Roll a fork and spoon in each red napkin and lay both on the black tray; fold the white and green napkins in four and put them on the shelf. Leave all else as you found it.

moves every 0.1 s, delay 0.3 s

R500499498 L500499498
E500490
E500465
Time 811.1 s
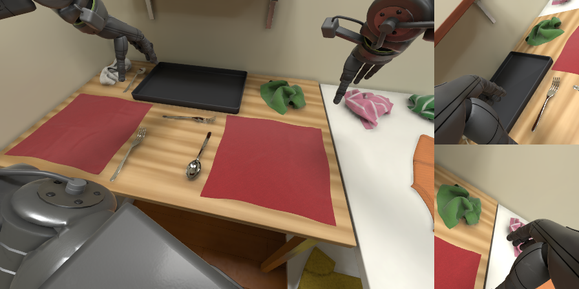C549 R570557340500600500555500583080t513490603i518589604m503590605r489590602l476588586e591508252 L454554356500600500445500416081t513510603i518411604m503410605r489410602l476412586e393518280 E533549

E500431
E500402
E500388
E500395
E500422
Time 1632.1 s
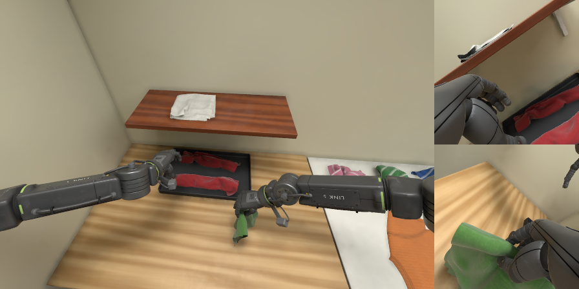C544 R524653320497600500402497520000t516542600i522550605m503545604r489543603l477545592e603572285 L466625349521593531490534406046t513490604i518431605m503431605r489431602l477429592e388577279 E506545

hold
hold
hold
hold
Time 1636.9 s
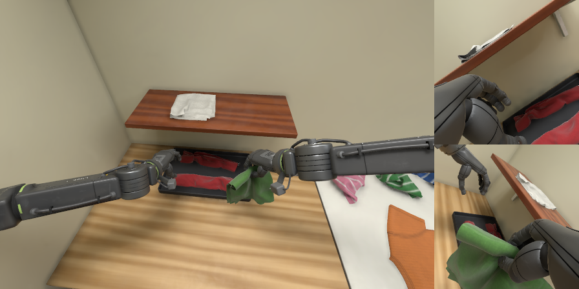C544 R526607330487599508446486583000t515543600i518552606m504545604r489542603l477544592e608535280 L466624349521593531490534406046t513490604i518431605m503431605r489431602l477429592e388577279 E506545

R505476517502518501500
R506476520502518501500
R506476522502519501500
R506477522502519501500e487487507
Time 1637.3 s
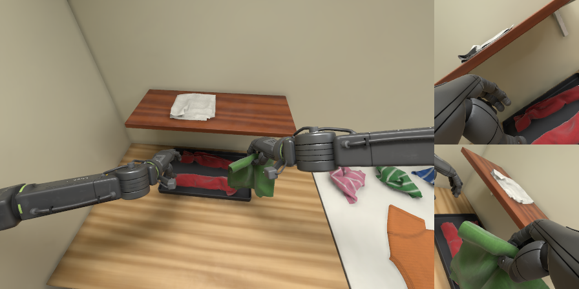C544 R528599335487598513464483592000t516543601i519552606m504544604r489542602l477544592e607533280 L466624349521593531490534406046t513490604i518431605m503431605r489431602l477429592e388577279 E506545

R506478523501518501500
R505479522502517501500
R505481520501516500500
R504484517502514500500
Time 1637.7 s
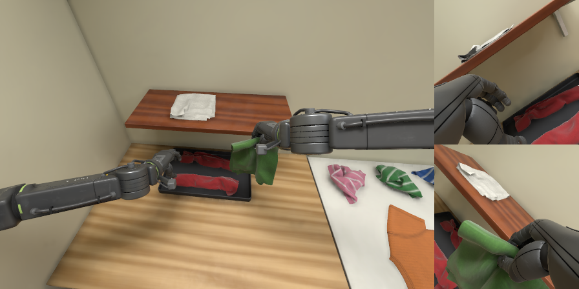C544 R530590343489598517486481597000t516543601i519552606m504544604r489542602l477544592e604529282 L466624349521593531490534406046t513490604i518431605m503431605r489431602l477429592e388577279 E506545

R504487514501511500500
R503491510501508500500
R502494505
hold
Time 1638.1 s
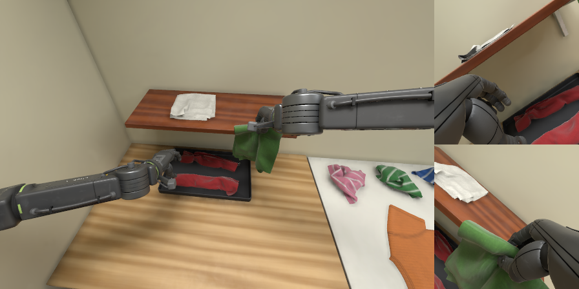C544 R531585350492598520503480598000t516543601i519552606m504544604r489542602l477544592e600526284 L466624349521593531490534406046t513490604i518431605m503431605r489431602l477429592e388577279 E506545

hold
hold
hold
hold
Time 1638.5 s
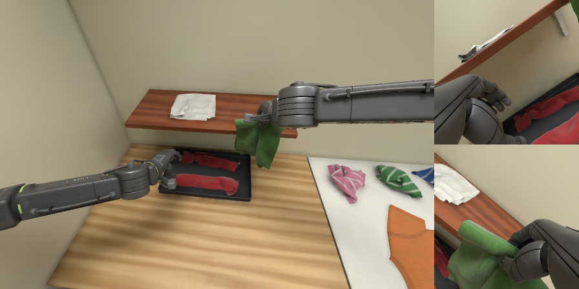C545 R532583352493598521507480598000t516543601i519552606m504544604r489542602l477544592e599526285 L466624349521593531490534406046t513490604i518431605m503431605r489431602l477429592e388577279 E506545

hold
hold
hold
hold
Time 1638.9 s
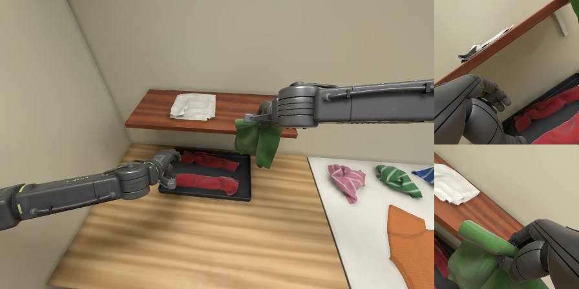C544 R532583352493598521507480598000t516543601i519552606m504544604r489542602l477544592e599526285 L466624349521593531490534406046t513490604i518431605m503431605r489431602l477429592e388577279 E506545

hold
hold
hold
R501500504
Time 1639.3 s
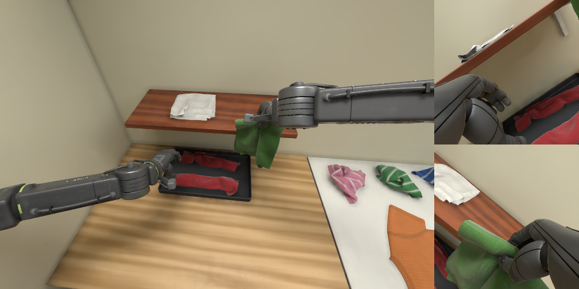C544 R532583352493598521507480598000t516543601i519552606m504544604r489542602l477544592e599526285 L466624349521593531490534406046t513490604i518431605m503431605r489431602l477429592e388577279 E506545

R502501510499501499500
R503502516498501499500
R504503520498502499500e488500509
R504503524498502499500
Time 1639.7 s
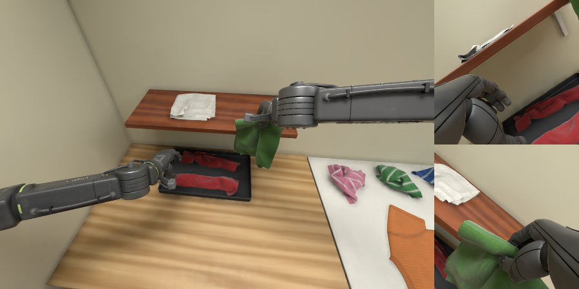C544 R532584354493598521507480598000t516543601i519552606m504544604r489542602l477544592e598526286 L466624349521593531490534406046t513490604i518431605m503431605r489431602l477429592e388577279 E506545

R504503526498502498500
R503504527497501498500
R504504527498501498500
R504504526498501498500
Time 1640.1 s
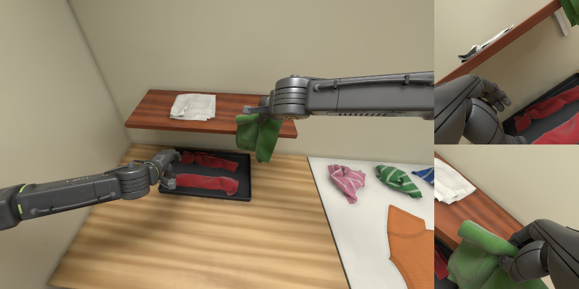C545 R533585360495598518509483598000t516543601i519552606m504544604r489542602l477544592e595526287 L466625349521593531490534406046t513490604i518431605m503431605r489431602l477429592e388577279 E506545

R504504524
R503505522500501499500
R503505521e485506510
R503505521501501499500
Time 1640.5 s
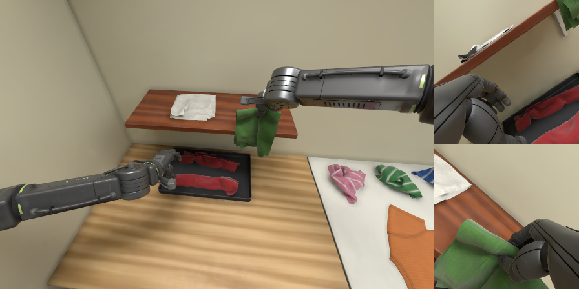C545 R534587370498599514509486599000t516543601i519552606m504544604r489542602l477544592e590528291 L466625349521593531490534406046t513490604i518431605m503431605r489431602l477429592e388577279 E506545

R503505521
R503505520501500499500
R502506520500500499500
R503506520
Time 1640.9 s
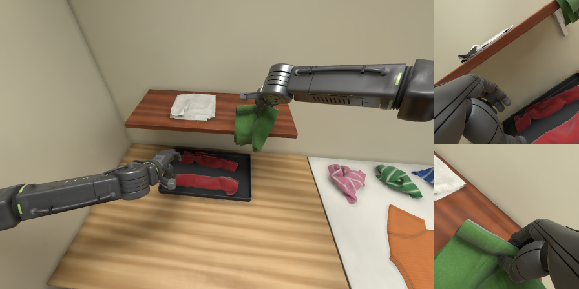C545 R535589379499599514510486598000t516543601i519552606m504544604r489542602l477544592e585531295 L466624349521593531490534406046t513490604i518431605m503431605r489431602l477429592e388577279 E506545

R503506520501500499500
R503506519
R503506518501500499500
R502506518
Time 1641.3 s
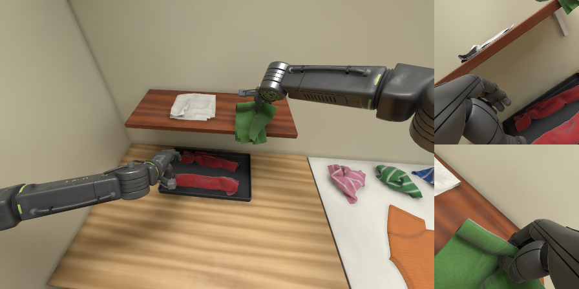C545 R536591387500599514510486599000t516543601i519552606m504544604r489542602l477544592e580535298 L466624349521593531490534406046t513490604i518431605m503431605r489431602l477429592e388577279 E506545

R502506517501500499500
R502505516
R503505514
R502504512
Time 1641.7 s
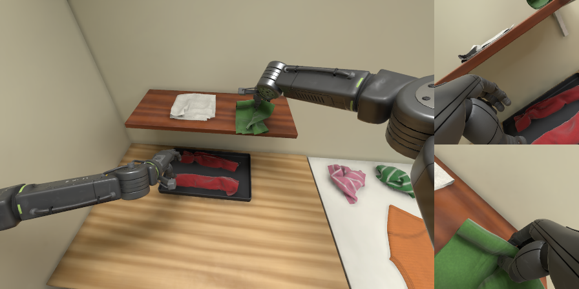C545 R537593393501599514510486598000t516543601i519552606m504544604r489542602l477544592e576538300 L466624349521593531490534406046t513490604i518431605m503431605r489431602l477429592e388577279 E506545

R503504511502501500500
R502503510503501500500
R503502509504500499500
R502502507505500499500
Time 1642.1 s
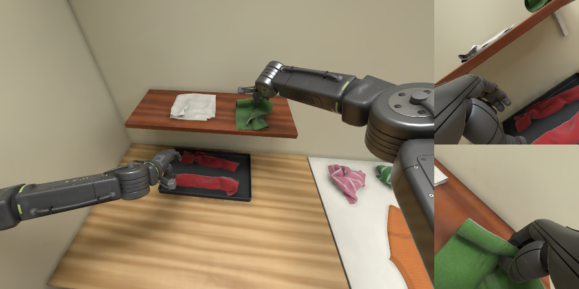C545 R537596399501599515510485598000t516543601i519552606m504544604r489542602l477544592e570543303 L466624348521593531490534406046t513490604i518431605m503431605r489431602l477429592e388577279 E506545

R502501506506500499500
R501501505506500500500
R501501504505500500500e495502500
hold
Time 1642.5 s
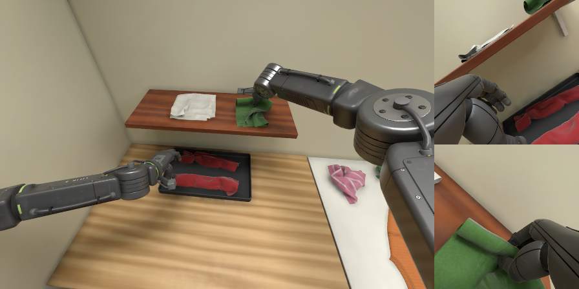C545 R538597403502598520510480597000t516543601i519552606m504544604r489542602l477544592e568545304 L466624348521593531490534406046t513490604i518431605m503431605r489431602l477429592e388577279 E506545

hold
R501499498
hold
hold
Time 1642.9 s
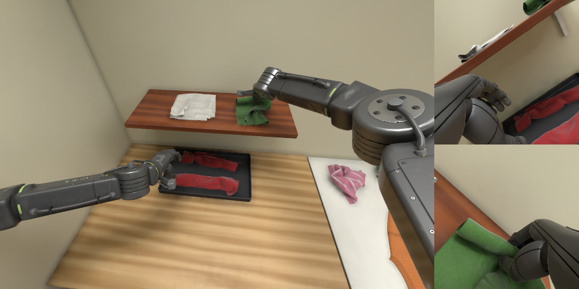C545 R538597404502597524510476597000t516543601i519552606m504544604r489542602l477544592e567545304 L466624349521593531490534406046t513490604i518431605m503431605r489431602l477429592e388577279 E506545

hold
hold
R502499497
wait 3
R501499498501500500500m500494497
R501499499502500500500t500515491i498481492m500497498r500502500l499501500
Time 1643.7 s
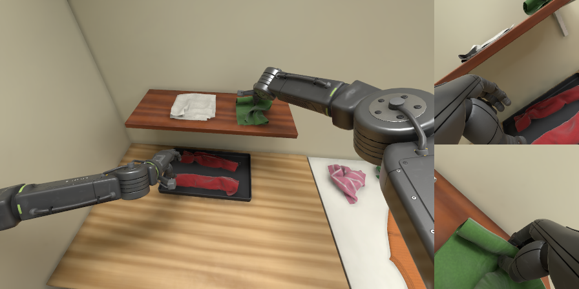C545 R538597404502597524510476596000t516543601i519552606m504544604r489542602l477544592e568545304 L466624349521593531490534406046t513490604i518431605m503431605r489431602l477429592e388577279 E506545

R501498499504500500500t498499500i498490497m499502500r500505500l500505500
R501498500505500500500t496488504i498496499m499505502r500507500
R501497500505500499500t496482504i498500499m500509502r500509500l500509500
R501497500505500499500t497485504i499499499m500507502r500504500l500505500
R500497501506500499500t499487501i500506500m500508500r500507500l500508500
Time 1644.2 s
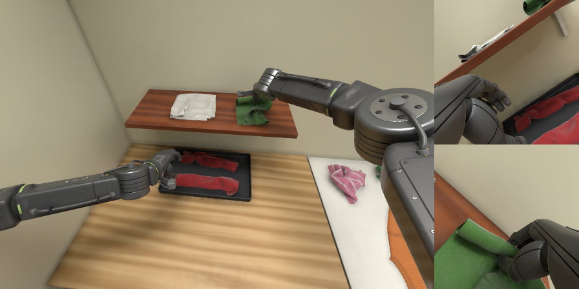C545 R538597404503596527510473596000t516541601i519552606m503544604r489545602l477547592e569545303 L466624348521593531490534406046t513490604i518431605m503431605r489431602l477429592e388576279 E506545

R501497501506500500500t500498500i500502500m500501500r500502500l500502500
R501497502506500500500t500495499i500507500m500505499r500507500l500506500
R501497501505500500500t500500499i500502500m500501500r500502500l500502500
R501497502505500500500t500495500i500506500m500505500r500506500l500506500
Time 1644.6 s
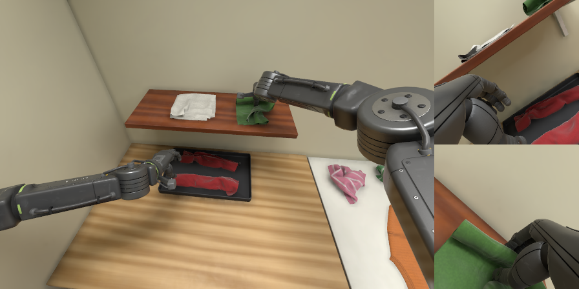C545 R538596405504595532510468594014t512525605i517551605m503553606r489552602l477554592e569545303 L466624348521593531490534406046t513490604i518431605m503431605r489431602l477429592e388577279 E506545

R501496502504500499500t500498500i500502500m500502500r500502500l500503500
R502496503504500499500t500496500i500504500m500504500r500504500l500504500
R501495503t500498500i500502500r500502500
R502494504503500500500t500497500i500503500m500503500r500503500l500502500
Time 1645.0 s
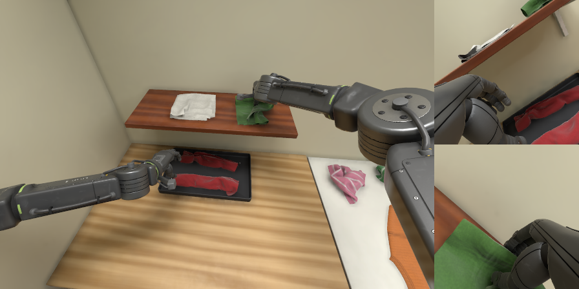C545 R538595407504592539509461592023t512521604i518558605m503557605r489558602l477560592e569545303 L466624348521593531490534406046t513490604i518431605m503431605r489431602l477429592e388577279 E506545

R502493505m500502500l500502500
R502494506502500500500
R502495507502500500500
R502497507502500500500
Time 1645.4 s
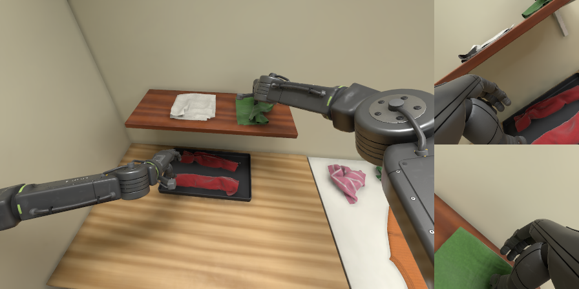C545 R538593409505591542509458590030t512518604i518561605m503561605r489561603l477563592e568546304 L466624348521593531490534406046t513490604i518431605m503431605r489431602l477429592e388577279 E506545

R502499508503500500500
R502500508
R502499508503500500500
R502499507
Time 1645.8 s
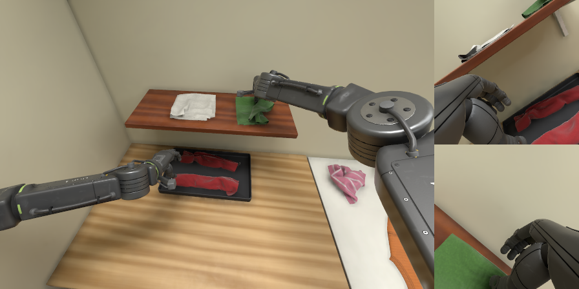C545 R538592412505590544509456589031t512517604i518562605m503562605r489562603l477564592e566547304 L466624348521593531490534406046t513490604i518431605m503431605r489431602l477429592e388577279 E506545

R502499505502500500500
R501499502
hold
hold
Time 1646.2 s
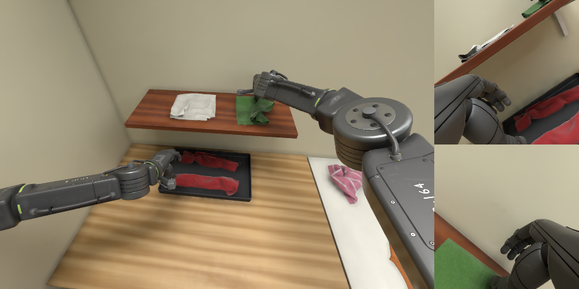C545 R539592416505589546509454588032t512517604i518562605m503562605r489562603l477564592e561551305 L466624348521593531490534406046t513490604i518431605m503431605r489431602l477429592e388576279 E506545

hold
hold
hold
hold
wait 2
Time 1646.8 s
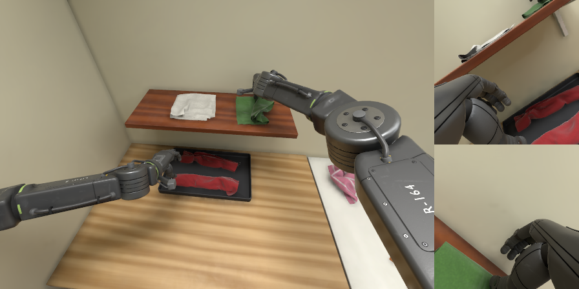C545 R539592417505588547509453588032t512517604i518562605m503562605r489562603l477564592e560551305 L466624348521593531490534406046t513490604i518431605m503431605r489431602l477429592e388576279 E506545

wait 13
R497498492498500500500
R492497488496500500500t500501500i500499500r500498500l500498500
R486495482494500501500m500499500r500499500l500499500
R483494479493500501500
R482494477492500501500
R483495475491500501500
R485498473491500501500
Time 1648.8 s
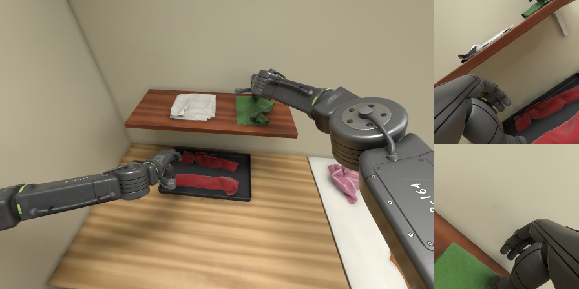C545 R535591413504590543509457590030t512518604i518561605m503561605r489561602l477563592e562548305 L466624348521593531490534406046t513490604i518431605m503431605r489431602l477429592e388576279 E506545

R487500471491500501500
R489503469491500501500e509487497
R489505468491500501500e509488496
R492506469492500501500e508489497
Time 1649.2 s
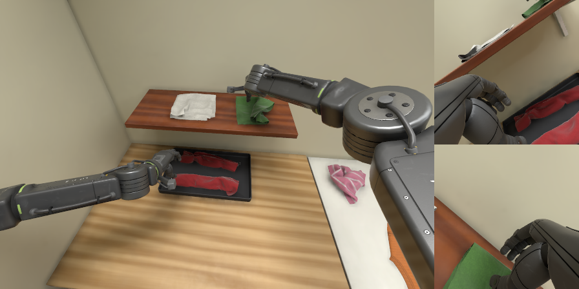C545 R530590406504594534510465593030t512518604i518561605m503561605r489561602l477563592e564544304 L466624348521593531490534406046t513490604i518431605m503431605r489431602l477429592e388576279 E506545

R494507473493500501500
R499506479494500501500
R504506484495500501500
R509505487496500500500
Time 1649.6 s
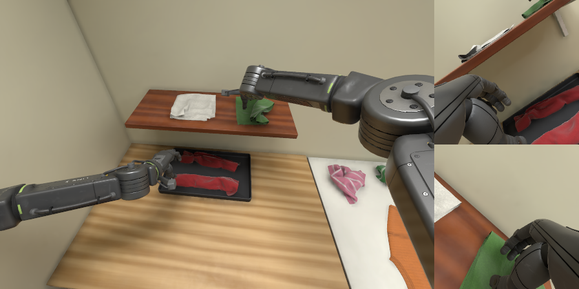C545 R525592396503597525510475596030t512518604i518561605m503561605r489561602l477563592e568539303 L466625348521593531490534406046t513490604i518431605m503431605r489431602l477429592e388577279 E506545

R512504490497500500500
R513502493
R514501495
R514500496
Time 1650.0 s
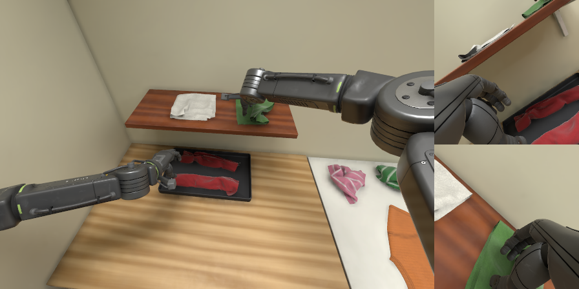C545 R526594389502598518510481598030t512518604i518561605m503561605r489561602l477563592e572538301 L466624349521593531490534406046t513490604i518431605m503431605r489431602l477429592e388577279 E506545

R514500497
R514499497
R514499497
R515499497
